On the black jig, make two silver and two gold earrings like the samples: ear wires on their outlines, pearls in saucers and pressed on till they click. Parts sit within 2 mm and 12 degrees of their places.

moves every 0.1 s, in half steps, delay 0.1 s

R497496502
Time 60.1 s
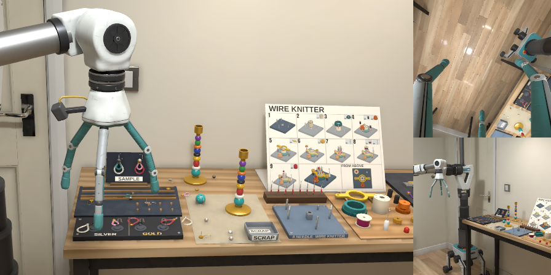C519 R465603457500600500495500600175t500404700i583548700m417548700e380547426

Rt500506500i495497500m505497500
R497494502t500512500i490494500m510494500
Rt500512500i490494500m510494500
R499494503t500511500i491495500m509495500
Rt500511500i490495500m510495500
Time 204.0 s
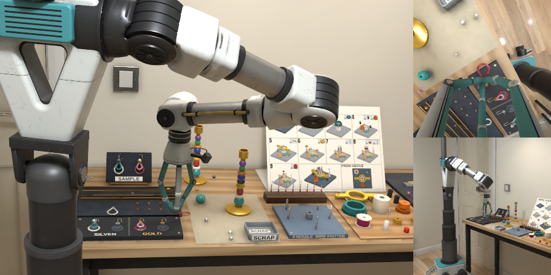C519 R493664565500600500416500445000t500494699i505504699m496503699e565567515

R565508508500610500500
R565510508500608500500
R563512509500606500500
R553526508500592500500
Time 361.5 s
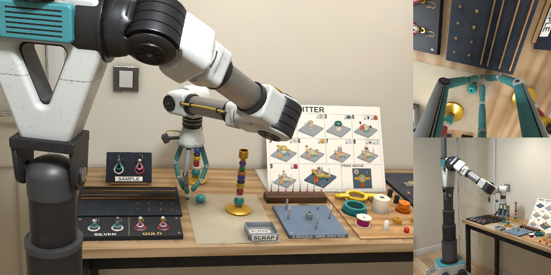C519 R499669609500600500517500599018t500484700i513508699m487508699e548583533

hold
R498500497
hold
hold
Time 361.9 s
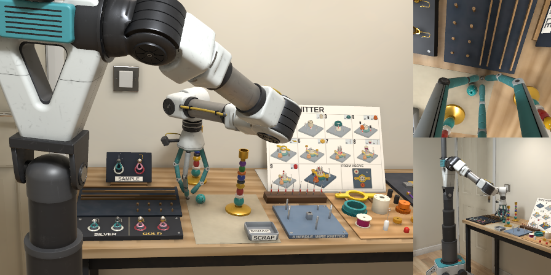C519 R499671609500600500519500598018t500484700i513508699m487508699e547584533

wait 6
R497508499
R497518499
R497528499
R497528499
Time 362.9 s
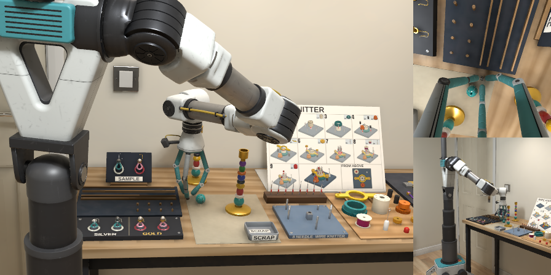C519 R499673609500600500519500598018t500484700i513508699m487508699e547584532

R499520498
hold
hold
Rt500503500i498499500m502499500
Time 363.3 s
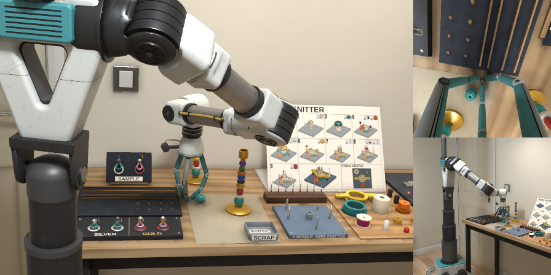C519 R499676610500600500519500598018t500485700i513508699m487508699e546586532

Rt500505500i496498500m504498500
Rt500505500
Rt500505500i496498500m504498500
Rt500505500i496498500m504497500
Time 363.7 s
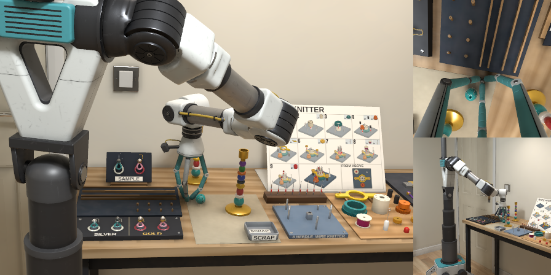C519 R499676609500600500519500598011t500488700i510506699m490506699e546586532

R497500499t500502500i499499500m501499500
Rt500503498i497498498m503498498
hold
hold
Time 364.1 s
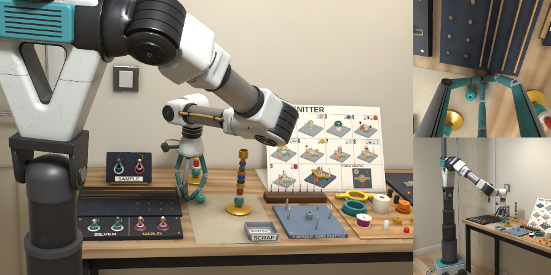C519 R499676609500600500519500598009t500490699i510506699m491506699e546586532

Ri497498499
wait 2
R497486499
R495472496498498501500
R487460489500484500500e514478503
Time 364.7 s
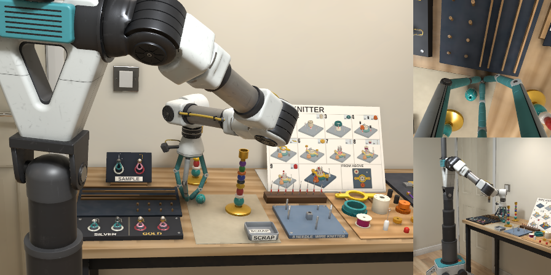C519 R499675609500600500519500598009t500490699i510506699m491506699e546586532

R473458479500466500500
R458464465500442500500
R444472452500424500500
R435478446499412498500
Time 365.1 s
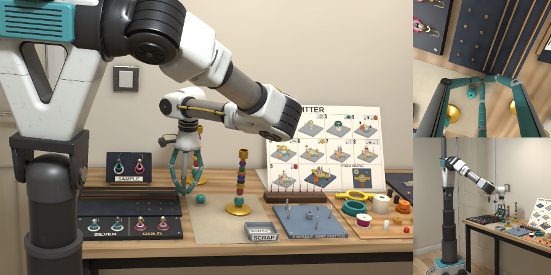C519 R495670606500600500500500600009t500490699i510506699m491506699e548583533

R431478443499406498500
R431480443500404500500
R430480442498404501500
R429482440498404501500
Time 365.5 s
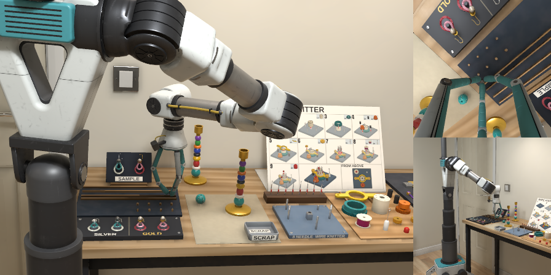C519 R485667598500600500451500587009t500490699i510506699m491506699e549581533

R429482440498404501500e499488517
R428484443500404500500e495488519
R428486443500404500500
R430488442500404500500
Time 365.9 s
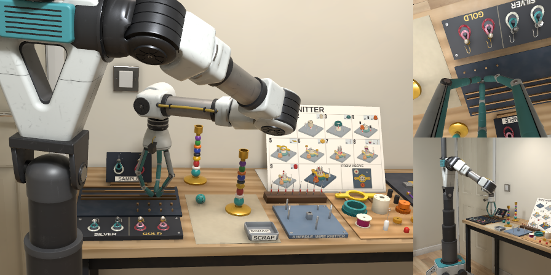C519 R473664588500600500411500545009t500490699i510506699m491506699e548580536

R429490440498402501500
R430492442498402501500
R428492443500402500500
R430494442500404500500
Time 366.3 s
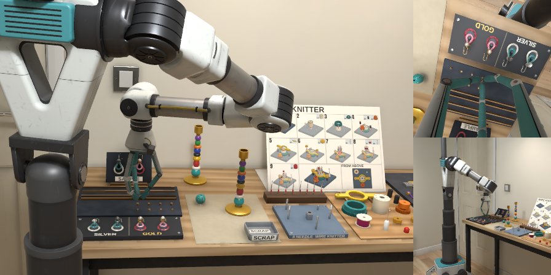C519 R463663580500600500400500500009t500490699i510506699m491506699e545580539

R430496442500404500500
R430496442500404500500e470496539
R430498442500404500500
R430498442500404500500
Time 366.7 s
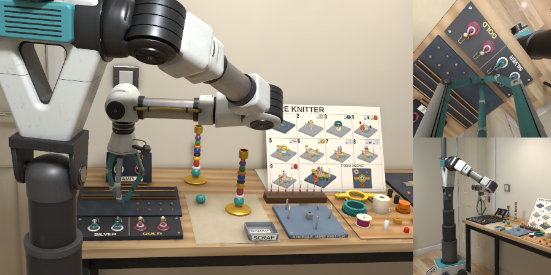C519 R453662571500600500413500450009t500490699i510506699m491506699e540580545

R430498442500404500500t500502500m504499499
R434500444500408500500
R440506450500416500500
R456520461500438500500i496498499
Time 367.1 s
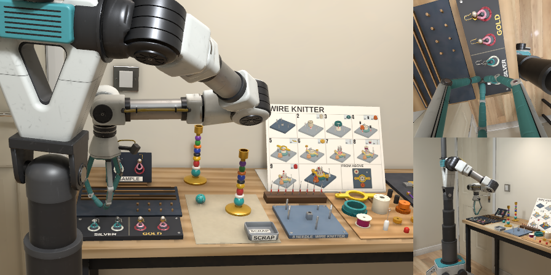C519 R442663562500600500449500414009t500490700i510506699m491506699e533580552

R471532475498460501500m503498499
R485528486500480500500
hold
R495506496
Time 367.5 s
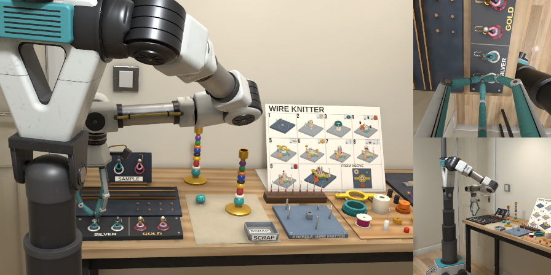C519 R438667558500600500470500405009t500490700i510506699m491506699e528582555

hold
hold
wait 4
R499502498t500504499i494497498m505497498
R499506498m505496498
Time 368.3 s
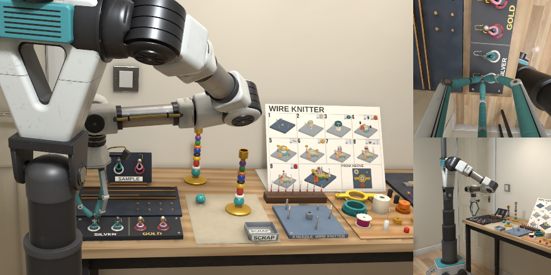C519 R437667558500600500470500405009t500490700i510506699m491506699e528582555

R499510498
R497512499
R496512498m506497498
hold
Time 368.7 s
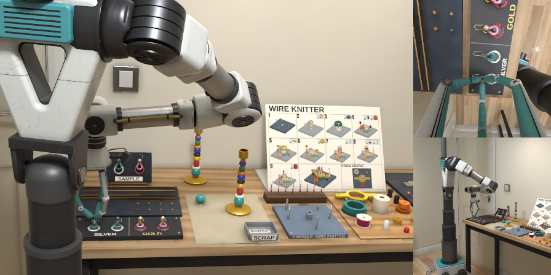C519 R438669558500600500470500405008t500490700i509506699m491506699e528583554

R499498498
hold
hold
hold
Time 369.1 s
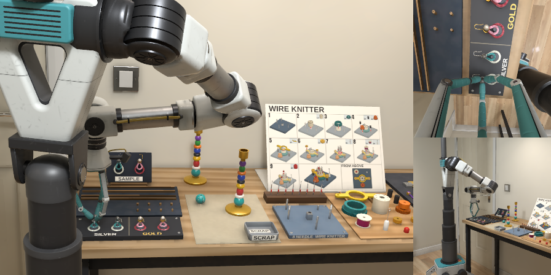C519 R438669558500600500470500405008t500490700i509506699m491505699e528583554

hold
hold
R496492498m504498499
R495488496i495497498
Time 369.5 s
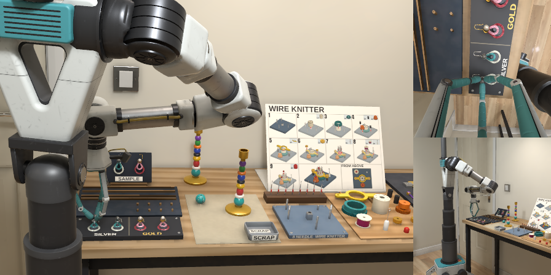C519 R438669558500600500470500405008t500490700i509506699m491505699e528583554

R495486496t500503499i496497498m504498499
Rm504498499
R496494498499500498500
R497498499m503498499
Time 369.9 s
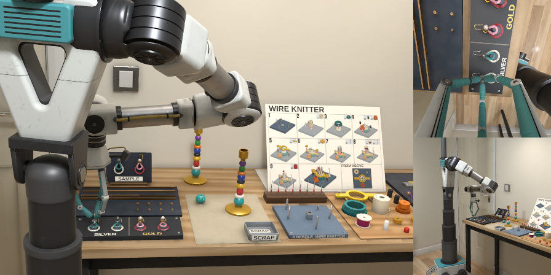C519 R437667558500600500470500405009t500490700i509506699m491506699e528582555

Ri497498499
hold
hold
R499500498t500504499i495496498m505497498
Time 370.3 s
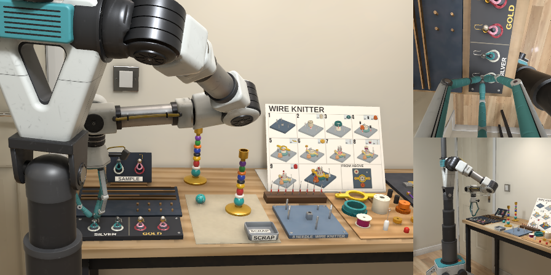C519 R437667558500600500470500405009t500490700i509506699m491506699e527582555

R499506498i494496498m506497498
R500510500
R500512500t500504498
R499512498t500505498
